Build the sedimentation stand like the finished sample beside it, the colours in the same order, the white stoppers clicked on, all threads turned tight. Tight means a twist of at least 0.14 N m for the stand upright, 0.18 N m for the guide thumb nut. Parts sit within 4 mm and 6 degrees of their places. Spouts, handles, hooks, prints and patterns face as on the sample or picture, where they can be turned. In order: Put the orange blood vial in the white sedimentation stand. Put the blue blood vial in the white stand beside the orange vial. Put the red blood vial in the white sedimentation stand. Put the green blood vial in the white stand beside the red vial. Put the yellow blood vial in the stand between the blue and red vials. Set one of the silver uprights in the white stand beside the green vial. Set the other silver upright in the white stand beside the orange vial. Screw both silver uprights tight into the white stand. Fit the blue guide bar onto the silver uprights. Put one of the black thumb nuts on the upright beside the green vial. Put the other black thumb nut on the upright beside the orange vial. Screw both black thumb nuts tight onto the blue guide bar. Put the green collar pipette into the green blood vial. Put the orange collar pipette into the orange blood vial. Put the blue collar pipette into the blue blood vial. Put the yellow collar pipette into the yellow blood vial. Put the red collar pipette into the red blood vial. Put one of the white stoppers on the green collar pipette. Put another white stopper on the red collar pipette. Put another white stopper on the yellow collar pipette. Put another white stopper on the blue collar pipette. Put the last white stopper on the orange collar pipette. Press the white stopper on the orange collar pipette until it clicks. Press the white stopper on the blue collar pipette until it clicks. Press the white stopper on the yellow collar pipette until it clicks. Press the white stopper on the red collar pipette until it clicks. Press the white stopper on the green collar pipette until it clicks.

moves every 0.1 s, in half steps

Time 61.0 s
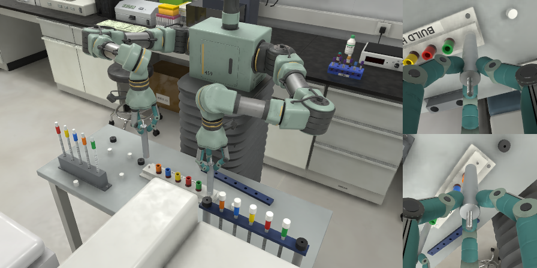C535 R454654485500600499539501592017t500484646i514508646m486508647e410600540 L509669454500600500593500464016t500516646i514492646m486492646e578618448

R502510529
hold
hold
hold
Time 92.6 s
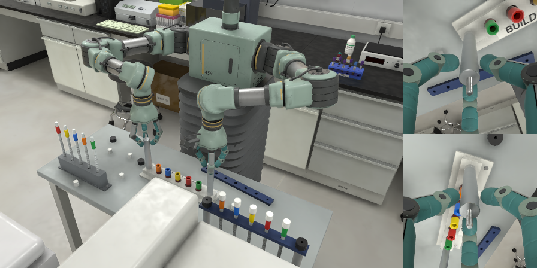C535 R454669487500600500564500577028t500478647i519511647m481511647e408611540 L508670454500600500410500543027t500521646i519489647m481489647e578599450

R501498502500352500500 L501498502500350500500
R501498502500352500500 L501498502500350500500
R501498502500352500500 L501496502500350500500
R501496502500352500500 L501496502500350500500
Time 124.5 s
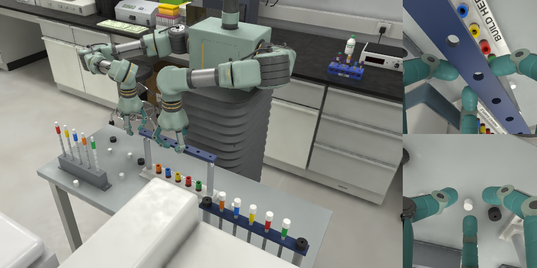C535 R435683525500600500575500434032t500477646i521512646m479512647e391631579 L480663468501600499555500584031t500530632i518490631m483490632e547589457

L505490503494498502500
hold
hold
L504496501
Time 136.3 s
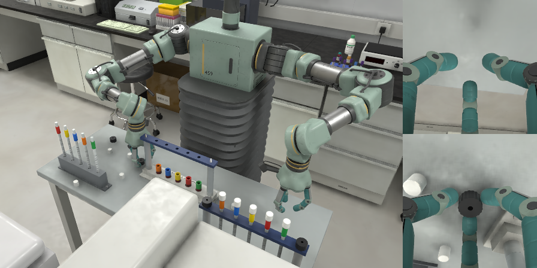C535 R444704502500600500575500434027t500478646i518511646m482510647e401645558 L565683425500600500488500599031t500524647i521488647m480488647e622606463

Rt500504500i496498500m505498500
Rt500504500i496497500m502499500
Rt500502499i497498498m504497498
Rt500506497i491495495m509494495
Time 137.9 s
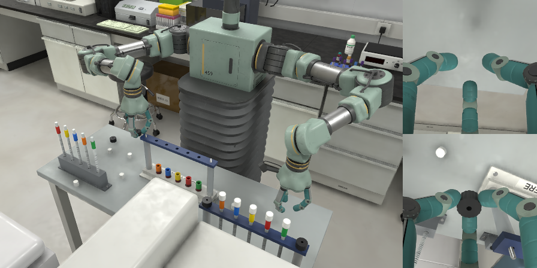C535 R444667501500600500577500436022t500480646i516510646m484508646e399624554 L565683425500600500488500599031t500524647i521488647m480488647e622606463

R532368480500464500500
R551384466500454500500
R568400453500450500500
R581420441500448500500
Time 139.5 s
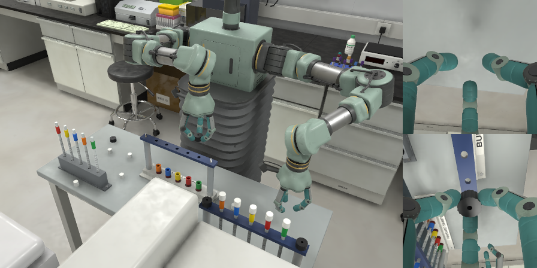C535 R501646460500600501592500540022t500481646i517509646m485509646e451596512 L565683425500600500488500599031t500524647i521488647m480488647e622605463

R571532450i487493493m513493493
R545526470498486501500
R523516487
hold
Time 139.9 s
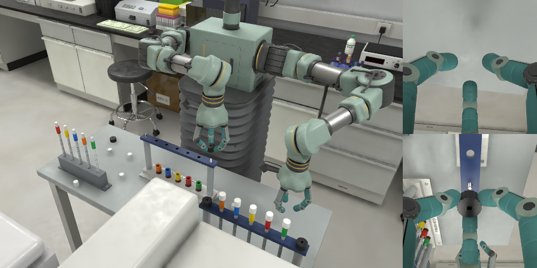C535 R508651454500600500588500548021t500480646i516509646m485509646e463598508 L565683425500600500488500599031t500524647i521488647m480488647e622605463

hold
hold
hold
R499518504
R499538504e502534491
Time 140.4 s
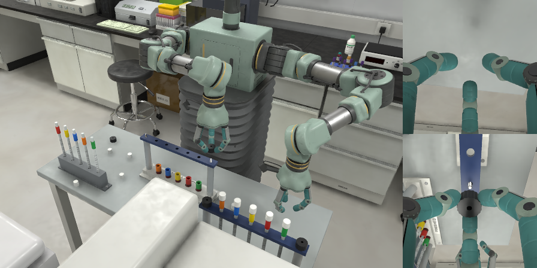C535 R509651454500600500588500548021t500480646i516509646m485509646e463599508 L565683425500600500488500599031t500524647i521488647m480488647e622605463

R499544504e500542492
R499536502
R499520502
hold
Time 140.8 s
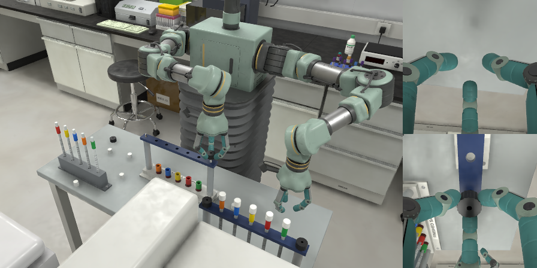C535 R509658454500600500588500548021t500480646i516509646m485509646e462604507 L565683425500600500488500599031t500524647i521488647m480488647e622605463

hold
hold
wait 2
R499498504i488494494m512493493
R502500506
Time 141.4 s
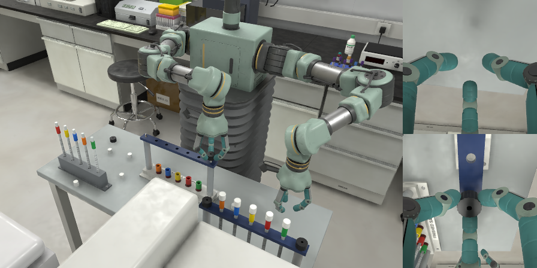C535 R509658454500600500588500548021t500480646i516509646m485509646e462605507 L565683425500600500488500599031t500524647i521488647m480488647e622605463

hold
R502502506
R499504504
R499506504
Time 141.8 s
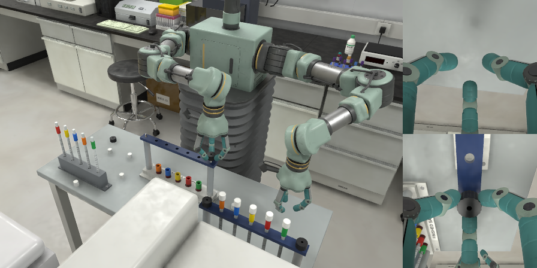C535 R509659454500600500588500548022t500480646i516510646m485508646e462605507 L565683425500600500488500599031t500524647i521488647m480488647e622605463

hold
R499502504
hold
hold
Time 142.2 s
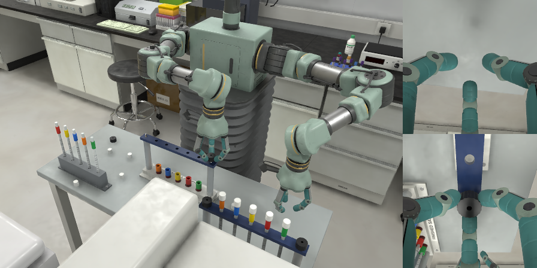C535 R509660454500600500588500548022t500480646i516510646m485508646e462606507 L565683425500600500488500599031t500524647i521488647m480488647e622605463

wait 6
R499502504
R499508504
hold
hold
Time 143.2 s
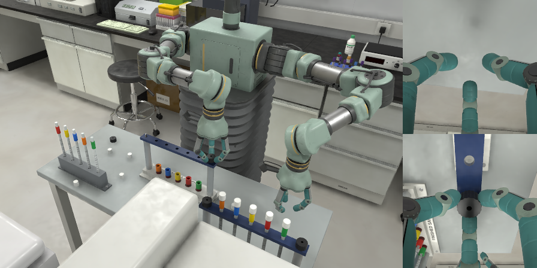C535 R509661454500600500588500548022t500480646i516510646m484508646e462606507 L565683425500600500488500599031t500524647i521488647m480488647e622605463

hold
hold
Rt500508497i492494496m510496496 Lt500503500i503498500m497498500
Rt500503499i497498499m504498499
Rt500499500i501500500m499500500
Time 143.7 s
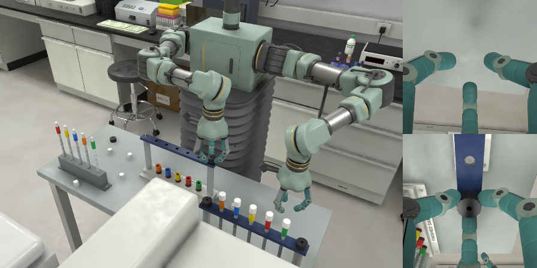C535 R509661454500600500588500548023t500480646i516510646m483509647e462607507 L565683425500600500488500599037t500527647i523487647m477487647e622605463

Rt500498500i502501500m498501500
Rt500497500i503502500m497502500
Rt500496500i504502500m497502500
R499498504t500495500i505503500m495504500
hold
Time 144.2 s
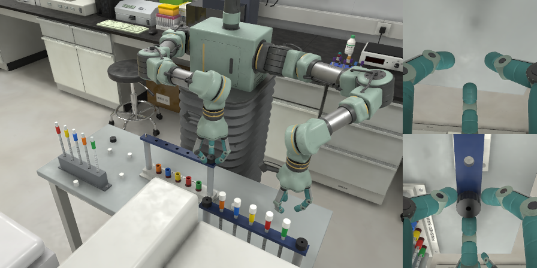C535 R509661454500600500588500548030t500476646i520512646m480510647e462607507 L565683425500600500488500599038t500527647i523486647m477487647e622605463

hold
Ri502501500
R499494504 L499494504498498501500
R499476504 L493482506498492501500
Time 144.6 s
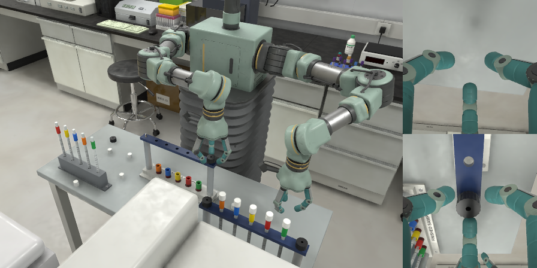C535 R509661454500600500588500548038t500473646i523514646m477513647e462607507 L565682425500600500487500599038t500527647i523486647m477487647e622605463

R496454507500498500500 L488468510498484501500
R481428520500488500500 L479460514500472500500
R461414537500476500500 L472456519500462500500
R435422556500464500500 L464458521500454500500
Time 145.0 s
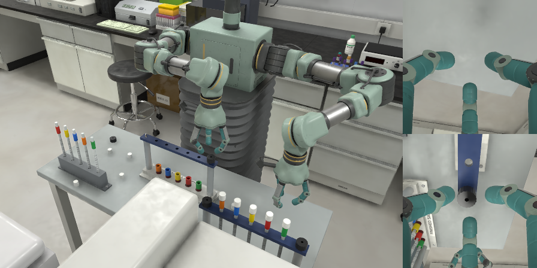C535 R506651457499600500584501554038t500473646i523514646m477513647e459600508 L562677427500600500473500596038t500527647i523486647m477487647e621604463

R418442574500456500500 L461462522500452500500
R406470584500450500500 L459464523500450500500
R401488589500448500500 L457466525500450500500
R399502590500448500500 L457468525500448500500
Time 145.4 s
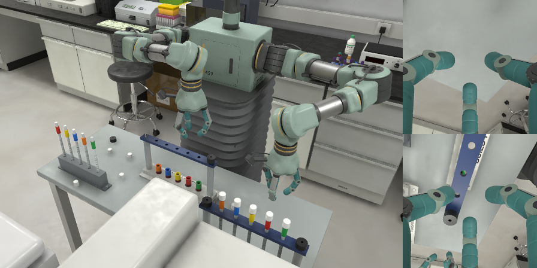C535 R491646469500600499567501574038t500473646i523514646m477513647e442595516 L555672430500600500448500585038t500527647i523486647m477487647e618602462

R401512589502448499500 L457470525500448500500
R401520589502448499500e393516569 L457472525500448500500
R403526589502448499500e399518573 L458474527500450500500
R403530589502448499500e402522579 L456474527500450500500
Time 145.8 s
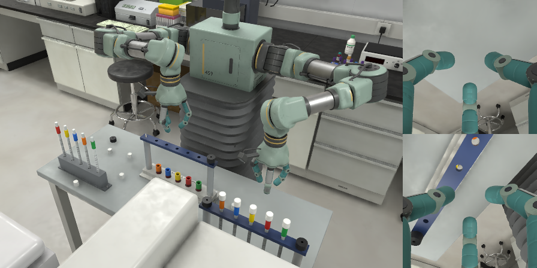C535 R476649482500600499544500590038t500473646i523514646m477513647e424596527 L549668433500600500426500568038t500527647i523486647m477487647e614600460

R403532589501446502500e408522583 L456474527500450500500
R403536589501446502500e413522588 L453474526500448500500
R404538586500448500500 L455476526500448500500
R406542586502448499500 L453476526500448500500
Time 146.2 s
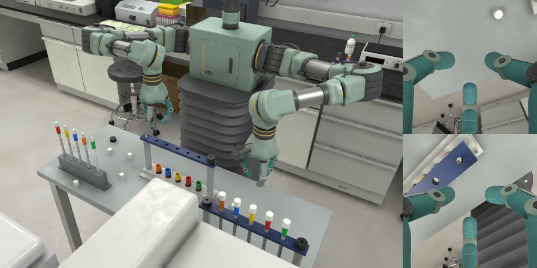C535 R460655495500600499516501599038t500473646i523514646m477513647e410599540 L542664437500600500411500545038t500527647i523486647m477487647e609598458

R406544586502448499500 L453476526500450500500
R408548585500448500500 L454476528500450500500
R408548583500448500500 L454478528500450500500
R408552583500448500500 L454478528498448501500e457486490
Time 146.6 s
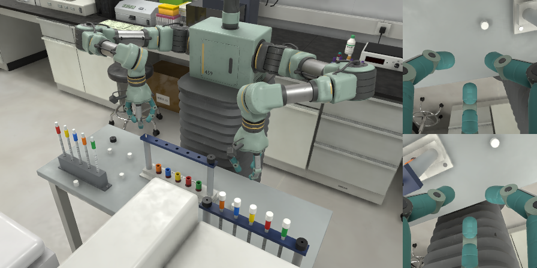C535 R448662506500600500492500600038t500473646i523514646m477513647e398603557 L535662440500600500403500522038t500527647i523486647m477487647e604597456

R410554583500448500500 L453480526498448501500
R412556582500448500500 L453480526500448500500
R413558580500446500500 L453480526501450502500
R412562578501446502500 L453480526501450502500
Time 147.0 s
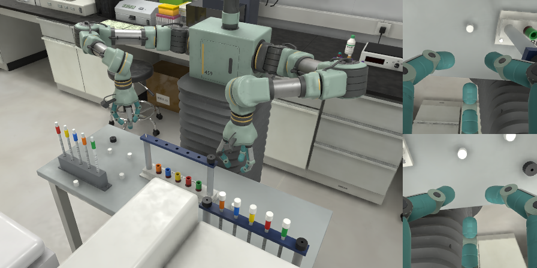C535 R431672520501600500461500592038t500473646i523514646m477513647e391607575 L527658444500600500400500491038t500527647i523486647m477487647e597595455

R414566577501446502500 L455482526500448500500
R418570576501448502500 L455482526500448500500
R419574574500448500500 L453484526500448500500
R425584570500452500500 L454484528500450500500
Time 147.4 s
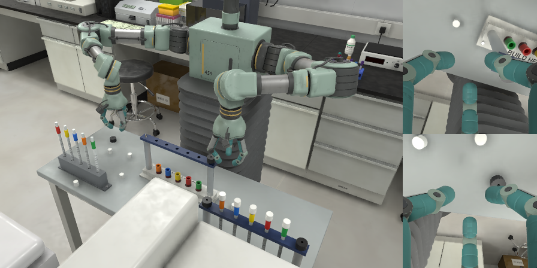C535 R418683531500600500437500577038t500473646i523514646m477513647e389612592 L520656448500600500407500464038t500527647i523486647m477487647e591594453

R431590562500458500500 L454484528500450500500
R449582548500470500500 L457486525500452500500
R467566530 L459490523498458501500
R486540517 L463496521501470502500
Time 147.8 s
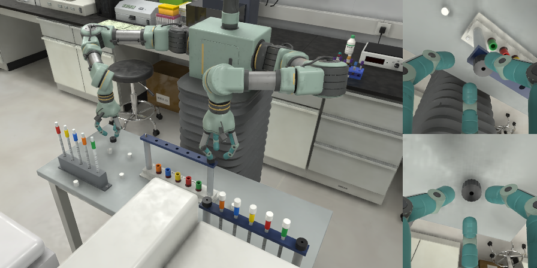C535 R410696538501600500425501566038t500473646i523514646m477513647e389618603 L512654452501600500418500442038t500527647i523486647m477487647e584593452

R496520507 L466500520501482502500
L477502515
hold
hold
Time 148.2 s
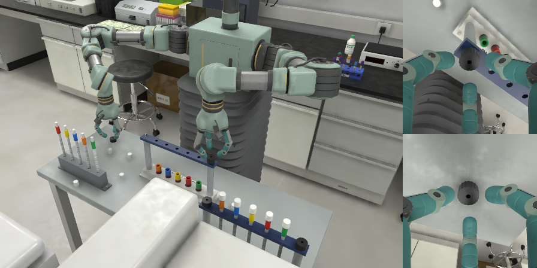C535 R409698539501600500425501566038t500473646i523514646m477513647e389619603 L508655454500600500422500438038t500527647i523486647m477487647e579594452

L501498502
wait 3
R502496499
R503496497 L504498501
R505496496 L506500500
hold
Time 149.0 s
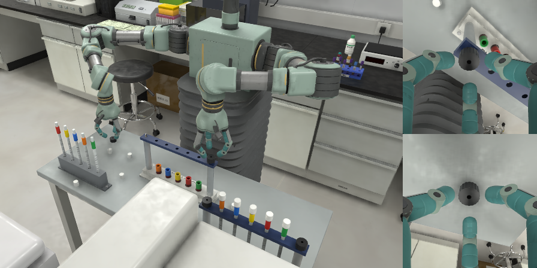C535 R410698538501600500425500566038t500473646i523514646m477513647e389619603 L508655454500600500422500438038t500527647i523486647m477487647e579594452

hold
hold
hold
R502512501 L502512501
R502526499 L502526501
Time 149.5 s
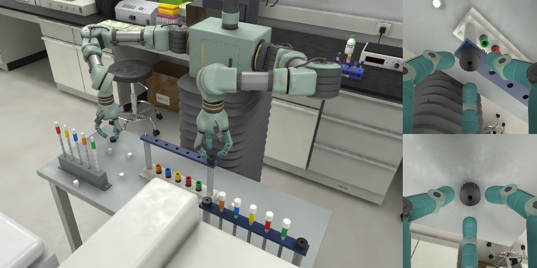C535 R410698538501600500425501566038t500473646i523514646m477513647e389619603 L509655454500600500422500438038t500527647i523486647m477487647e579594452

R502532499 L502532501
R502526499 L502526501
R502516501 L502516501
L502506501
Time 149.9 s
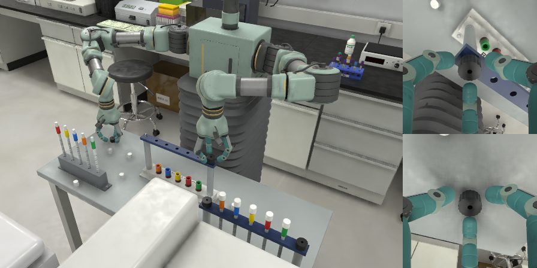C535 R410703538501600500425500566038t500473646i523514646m477513647e389621602 L509660454500600500422500438038t500527647i523486647m477487647e579597451

hold
hold
hold
Rt500504500i497498500m505498500
hold
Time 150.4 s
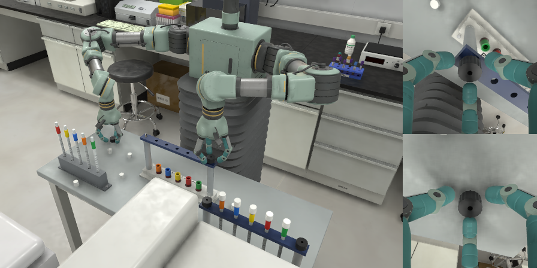C535 R410703538501600500425500566037t500474646i523514646m477513647e389621602 L509660454500600500422500438038t500527647i523486647m477487647e579597451

Rt500504500i497498500m504497500
Rt500504500i497498500m504497500
Rt500504500i497498500m504497500
Rt500504500i497498500m505497500
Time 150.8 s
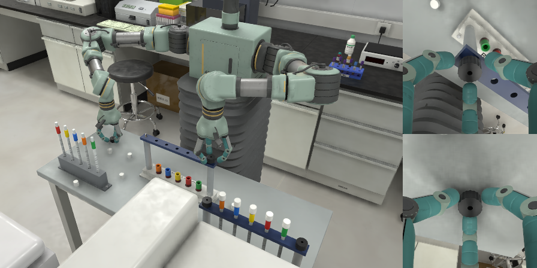C535 R410703538501600500425500566027t500479646i519511646m483510647e389621602 L509660454500600500422500438038t500527647i523486647m477487647e579597451

Rt500504500i496498500m505497499
Rt500499500i499499500m501500499
Rt500503498i495497498m506497497
Rt500508496i490494495m511494494
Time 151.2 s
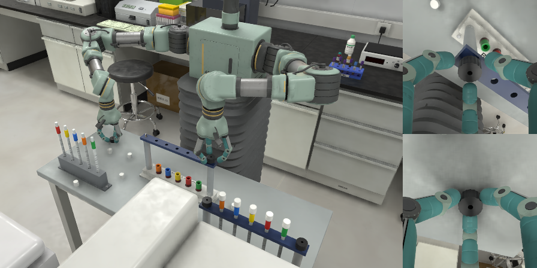C535 R410703538501600500425500566024t500480646i518510647m484509647e389621602 L509660454500600500422500438038t500527647i523486647m477487647e579597451

Rt500512495i487493493m514492492
Rt500509496i489494494m511493494
R502492501t500506498i491496496m509494496
R502486501
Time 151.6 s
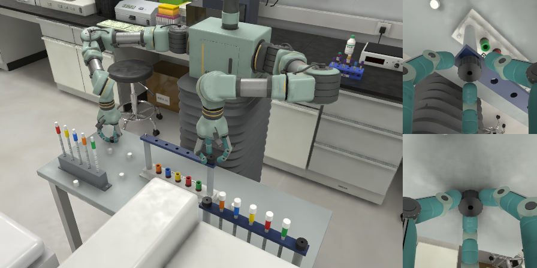C535 R410703538501600500425500566022t500481646i518510646m485509646e389621602 L509660454500600500422500438038t500527647i523486647m477487647e579597451

R504472499501498502500
R507454496501494502500t500507497
R513434488501484502500e498466486 Le496502499
R524418474500470500500e499456469
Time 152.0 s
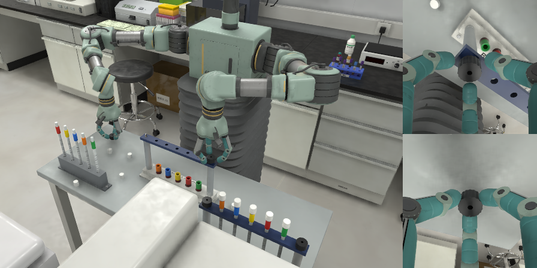C535 R410698538500600500423500564022t500481646i517510646m485508646e389619602 L509660454500600500422500438038t500527647i523486647m477487647e579597451

R535410463500460500500
R544408452500454500500
R550412444500452500500
R555416440500450500500
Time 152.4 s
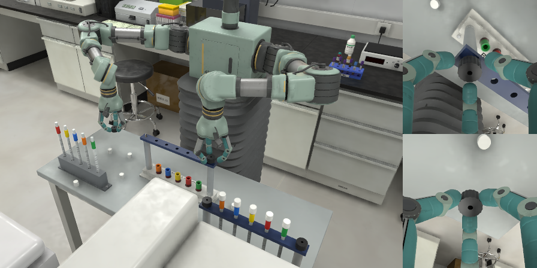C535 R416684531500600500411500545022t500481646i517510646m485509647e389611594 L509660454500600500422500438038t500527647i523486647m477487647e579597451

R559420437500450500500
R560424434500450500500
R561428432500450500500
R563430430500450500500
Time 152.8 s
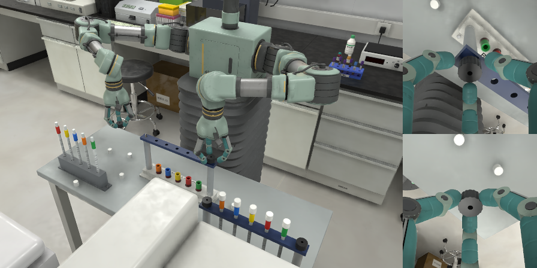C535 R425673521500600500402500519022t500481646i517510646m485509647e391603581 L509660454500600500422500438038t500527647i523486647m477487647e579597451

R565434429500450500500
R566436426500450500500
R566438426500450500500
R567440424500450500500
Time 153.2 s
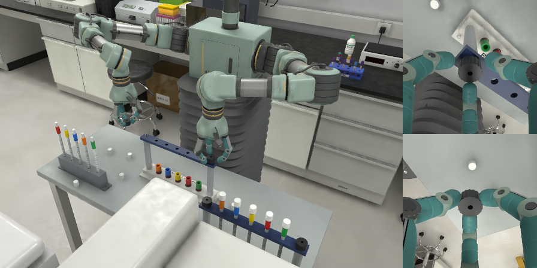C535 R435663509500600500400500492022t500481646i517510646m485508646e396596567 L509660454500600500422500438038t500527647i523486647m477487647e579597451

R567442424500450500500
R569444423500450500500
R566450426500454500500i493494496
R563458431499458498500
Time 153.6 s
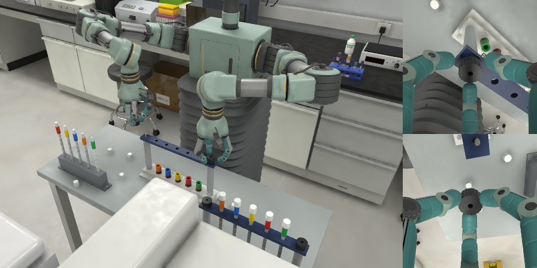C535 R445654497500600501406500466022t500481646i517510646m485508646e404589553 L509660454500600500422500438038t500527647i523486647m477487647e579597451

R555468440498468499500
R546480451498478499500
R532490466498490501500
hold
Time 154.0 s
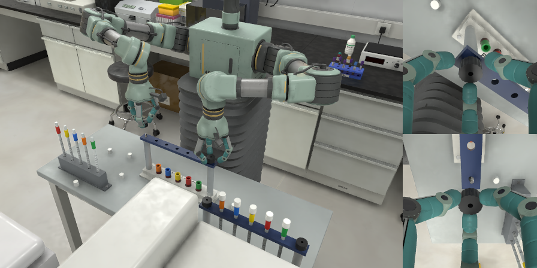C535 R453651488500600500412500452022t500481646i518510646m485508646e411586545 L509660454500600500422500438038t500527647i523486647m477487647e579597451

R508498493
hold
hold
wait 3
R499498504m508494496
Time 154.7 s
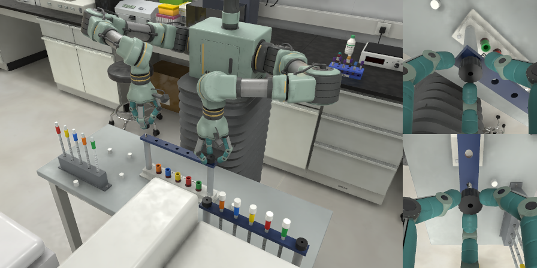C535 R454651487500600500412500452022t500481646i518510646m485508646e412586543 L509660454500600500422500438038t500527647i523486647m477487647e579597451

R497498505
hold
hold
hold
hold
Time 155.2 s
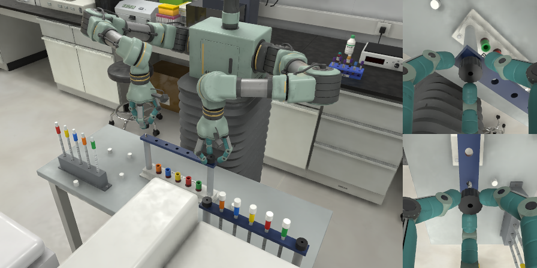C535 R454651487500600500412500452022t500481646i518510646m485508646e412586544 L509660454500600500422500438038t500527647i523486647m477487647e579597451

R501516504
R499532504
R499540504
R499534504
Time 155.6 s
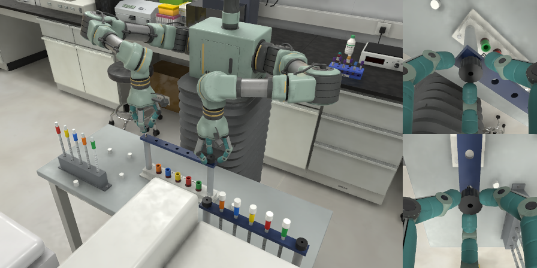C535 R454655488500600500412500452022t500481646i518510646m485508646e411589543 L509660454500600500422500438038t500527647i523486647m477487647e579597451

R501520502500500500500
hold
hold
R501498504
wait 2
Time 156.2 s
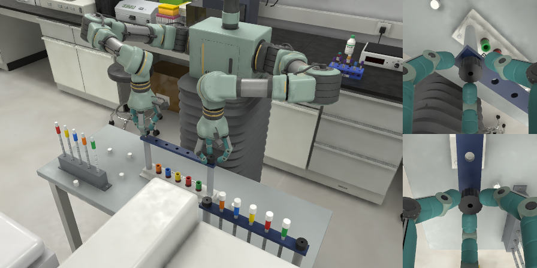C535 R454657488500600500412500452022t500481646i518510646m485508646e411590543 L509660454500600500422500438038t500527647i523486647m477487647e579597451

hold
R499498502
R499500502
R499502502
R501506502
R501508502
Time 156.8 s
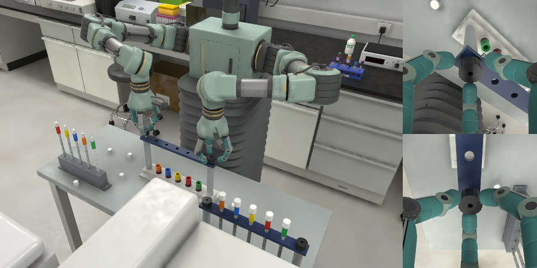C535 R453658488500600500412500452022t500481646i518510646m485508646e410591543 L509660454500600500422500438038t500527647i523486647m477487647e579597451

hold
hold
hold
hold
R501504504
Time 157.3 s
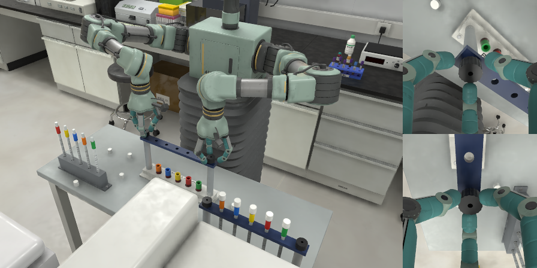C535 R454659488500600500412500452022t500481646i518510646m485508646e410591543 L509660454500600500422500438038t500527647i523486647m477487647e579597451

R501508504
hold
R501504502
Rt500508497i493494497m508495496
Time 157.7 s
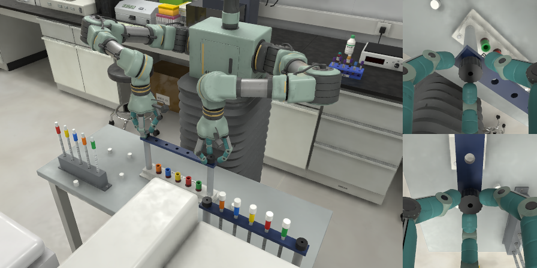C535 R454660488500600500412500452022t500481646i518510646m485508646e410592542 L509660454500600500422500438038t500527647i523486647m477487647e579597451

Ri492493496
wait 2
Rt500512494i488491493m513492493 L501498502t500495500i495503500m505503500
Rt500515493i484489491m516490490
Ri483489491m517490490 Lt500495500m505503500
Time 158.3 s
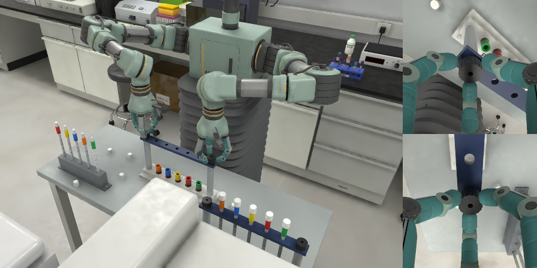C535 R454660488500600500412500452021t500481646i517509646m486508646e410592542 L509660454500600500422500438030t500523647i520489647m480489647e579597451

Lt500495500i495503500m505503500
Ri484489491 Lt500495500i495503500m505503500
Lt500495500i495503500m501501500
Lt500500499i495503500
Lt500492496i490506495m512507494
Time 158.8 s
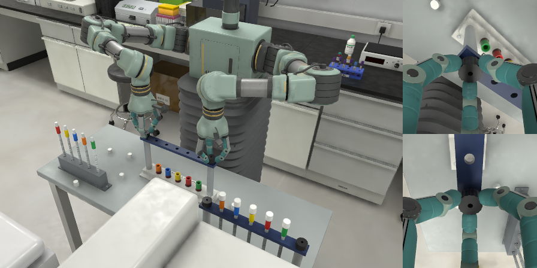C535 R454660488500600500412500452021t500481646i517509646m486508646e410592542 L509660454500600500422500438023t500520647i516491648m482490648e579597451

Lt500485493i483510489m520512489
Lt500483492i481511487m522513487
R501498502500524500500 L501496502498524501500m521512488
R501498504500568500500 L501496502500566500500i482510489m520512488
R501498504500610500500 L501496502500608500500
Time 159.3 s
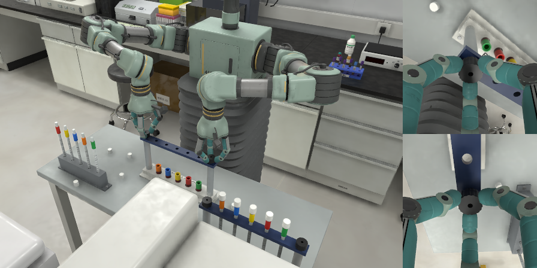C535 R454660488500600500407500462021t500481646i518509646m486508646e410593542 L509661454500600500416500446020t500519646i515491646m483491647e579597451

R501498504500636500500 L501496502499634498500
R502498501500648500500 L501496502499644498500
R502498501500652500500t500515493i483490491m515489491 L501496504498648501500
R502498501500654500500 L501496504500650500500
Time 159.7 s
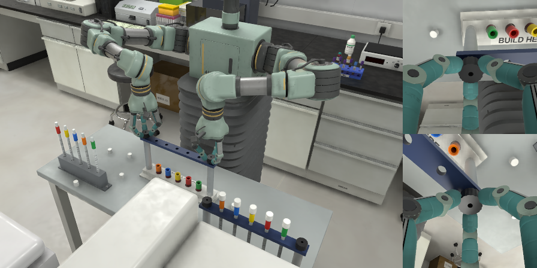C535 R454660488500600501406500535021t500481646i518508646m486508646e409596542 L509661454500600500401500517020t500519646i514491646m483491647e579594452

R501498502498654501500i483491491 L501496504500650500500t500482491i480512487m523512486
R501498502498654501500t501516492i482490490m517488490 L501496504500650500500t500480490i478514485m525514484
R501498502500652500500t501518491i480488488m519487488 L503496503500650500500t500478489i475515483m528515482
R500498500500652500500t501520489i478487486m522486485 L503496503500650500500m527515482
